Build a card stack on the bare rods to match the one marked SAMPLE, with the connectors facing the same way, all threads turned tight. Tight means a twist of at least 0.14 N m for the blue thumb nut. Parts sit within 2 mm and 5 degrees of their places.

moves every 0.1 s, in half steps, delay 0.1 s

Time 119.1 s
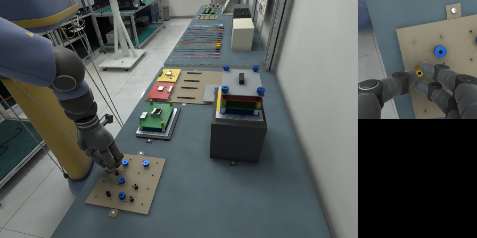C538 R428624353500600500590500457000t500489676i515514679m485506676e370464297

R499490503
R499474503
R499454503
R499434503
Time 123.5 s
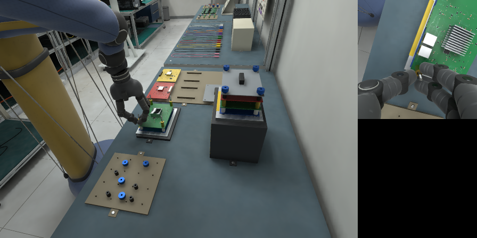C538 R448615400510599504599489510000t500488677i515513678m485506676e405475308

Rt500498500i500501500m500502500
Rt500497500i500502500m500503500
Rt500496500i500503499m500505500
Rt500495500i500504499m500506501
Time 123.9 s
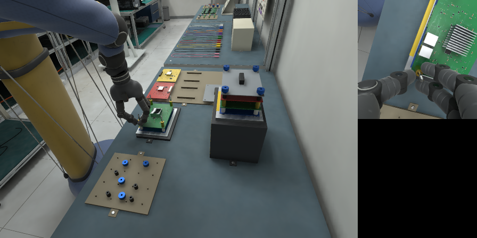C538 R448615400511599504599489510004t500485677i515516679m485508676e405475308

Rm500507502
Rt500498500i500501500m500506502
Ri500499500
Rm500503501
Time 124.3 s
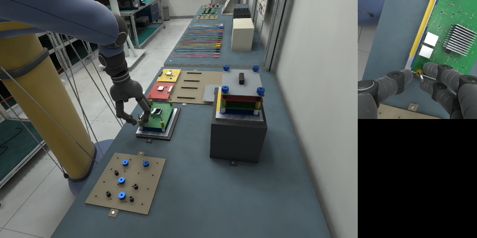C538 R448615400511599504599489510013t500481677i515517678m485516678e405475308

hold
hold
R499480503t500492500i500508500m500509500
R499462504t500484500i500516500m500517500
R498442507500494500500t500484500i500517500m500517500e487472492
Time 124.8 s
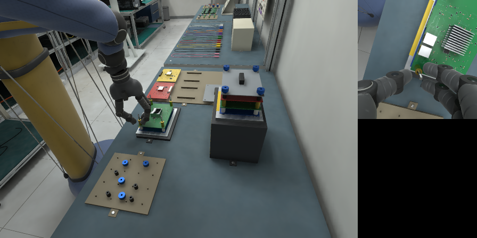C538 R448612400511599504599489510027t500474677i515524678m485524678e404473307

R500430513498482501500e491472492
R505440530498454501500e509482503
R509462548499426503500
R512482557497412503500
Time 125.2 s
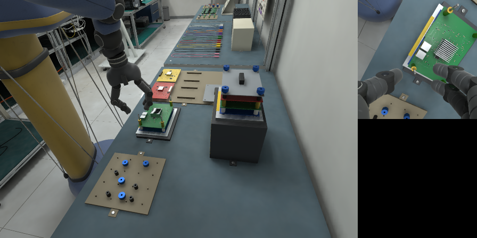C538 R449600406509599507590489541048t500464677i515535678m485535678e407469308

R511492560499408503500
R511498560499410503500e563508532
R508498558498410501500e569504538
R508498558498410501500e570504540
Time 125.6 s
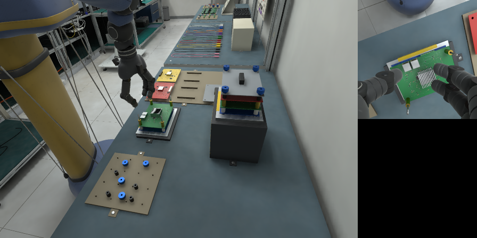C538 R452599419502600509543491590049t500464677i515535678m485535678e422471316

R510496558498410501500e569506543
R511496560497410499500e574504552
R511498560497410499500e575502556
R510498558497410499500e571500557
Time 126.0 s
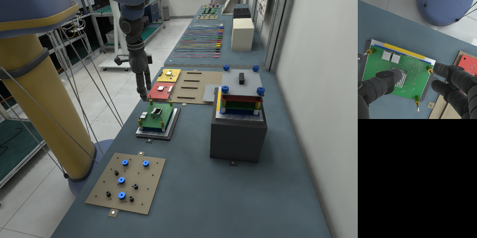C538 R454599431497600506476493597049t500464677i515535678m485535678e440472328

R510496558497412499500e567502558
R508496558499412498500e562504560
R508498558499410498500e560502562
R508498558499410498500e558498563
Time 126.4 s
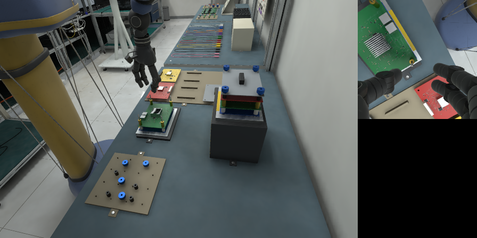C538 R456599444495600502420495560049t500464677i515535678m485535678e455472343

R508498558499412498500e553500561
R509496560501410497500e549496560
R508496558501410497500e545496561
R508496558501410497500e543494560
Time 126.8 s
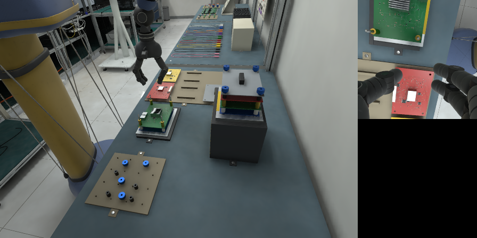C538 R459599456496600500400496496049t500464677i515535678m485535678e467471358

R508498558501410497500e538498559
R508498558501410497500e535498556
R508498556503412497500e530492553
R508502556504410499500
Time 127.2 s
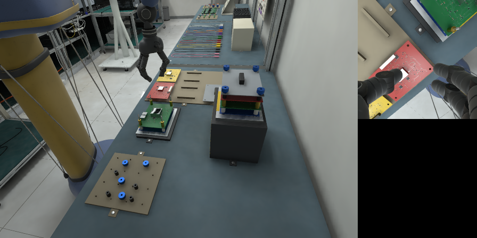C538 R461599469499600499425498434049t500464677i515535678m485535678e476470373

R510508556504412499500
R507530548502426499500
R504552539502442499500
R501554523502466499500e505532522
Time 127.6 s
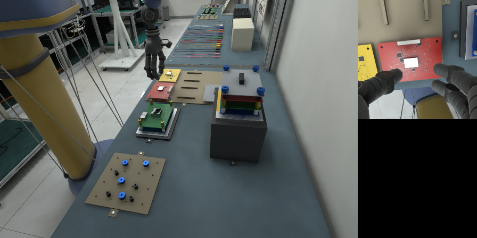C538 R463606479499600499473499404049t500464677i515535678m485535678e480474384

R499540509502486499500
R499518503
hold
R496498501
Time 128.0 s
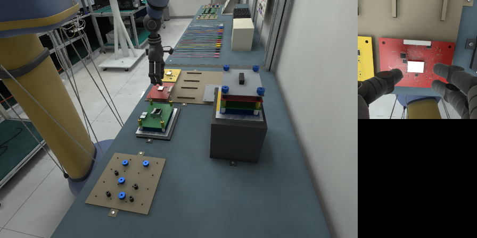C538 R463612480499600500479500402049t500464677i515535678m485535678e481477386

hold
hold
hold
R499508504
R498520507499500498500
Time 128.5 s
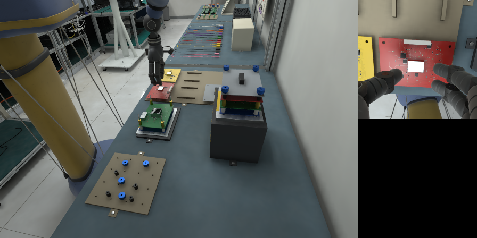C538 R463612480499600500479500402049t500464677i515535678m485535678e481478386

R498534507
R500542506
R499538503
R496528501
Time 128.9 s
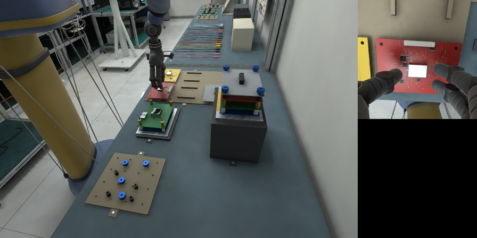C538 R463620481500600500479500402049t500464677i515535678m485535678e480484388

R499512503501500497500
hold
hold
Rt500505500i500496500m500496500
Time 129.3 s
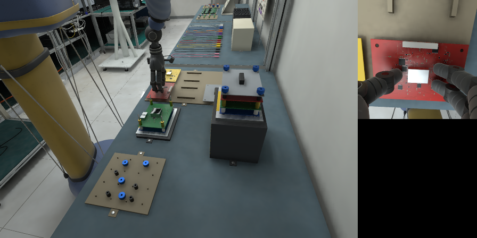C538 R463623481501600500479500402049t500464677i515535678m485535678e480485388

Rt500506500i500495500m500495500
Rt500506500i500495500m500495500
R496498501t500506500i500495500m500495500
Rt500506500i500495500m500495500
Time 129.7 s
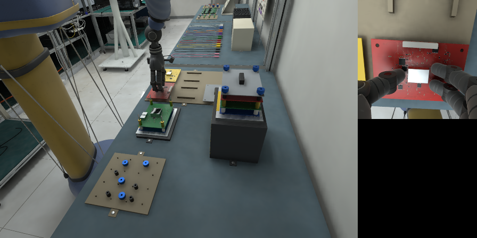C538 R463623481501600500479500402038t500470677i515530678m485530678e480485388

Rt500506500i500495500m500495500
Rt500501500i500495500m500499500
Rt500506498i500497499m500496499
Rt500511496i500493498m500492498
Rt500516493i500490496m500488496
Rt500515494
Rt500515495i500489497m500488497
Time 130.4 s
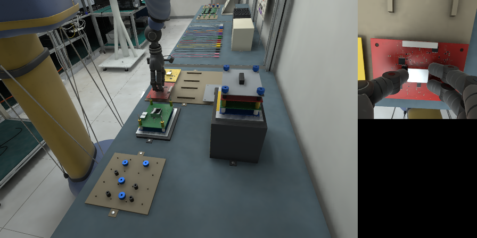C538 R463623481501600500479500402029t500475676i515527678m485527678e480485388

Rm500488497
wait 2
R499480503
R499460503
R499438503
